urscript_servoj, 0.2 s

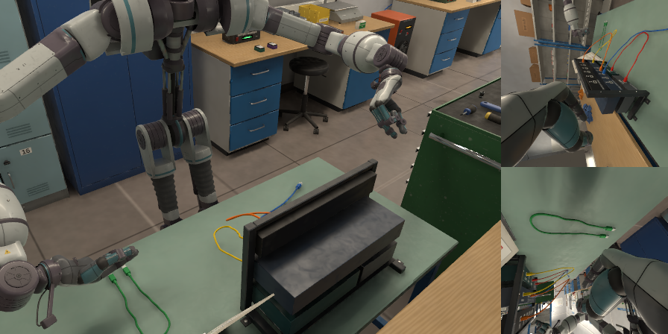R joints 24 70 -39 76 -35 91 -79, 490 -445 958, 22 95 22, -53 31 -79, 13, tips 21 35 153, 23 81 155, 9 54 93. L joints 22 68 -12 110 99 -44 -93, 657 384 1116, 77 -3 -64, 0 100 -5, 13, tips 21 -35 153, 23 -81 155, 8 -54 93. Torso joints 564. Base. Camera 1205 -675 1710, -63 54 -57, 63 78 4
servoj([0.4255, 1.2137, -0.6790, 1.3341, -0.6129, 1.5884, -1.3767]) # right
rq_move(228) # right
set_thumb([0.021, 0.035, 0.153]) # right
set_index([0.023, 0.081, 0.155]) # right
set_middle([0.009, 0.054, 0.093]) # right
servoj([0.3842, 1.1884, -0.2136, 1.9258, 1.7310, -0.7664, -1.6225]) # left
rq_move(228) # left
set_thumb([0.021, -0.035, 0.153]) # left
set_index([0.023, -0.081, 0.155]) # left
set_middle([0.008, -0.054, 0.093]) # left
set_torso([0.564])
set_base([0.000, 0.000, 0.0000])

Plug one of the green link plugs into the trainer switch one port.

servoj([0.5472, 1.1809, -0.7394, 1.3037, -0.8347, 1.7323, -1.3709]) # right
set_thumb([0.021, 0.034, 0.153]) # right
set_middle([0.009, 0.054, 0.092]) # right
servoj([0.4170, 1.1829, -0.2146, 1.8863, 1.7453, -0.8009, -1.6414]) # left
set_thumb([0.022, -0.034, 0.153]) # left
set_index([0.024, -0.082, 0.155]) # left
set_middle([0.008, -0.055, 0.093]) # left
set_base([0.000, 0.000, 0.0001])
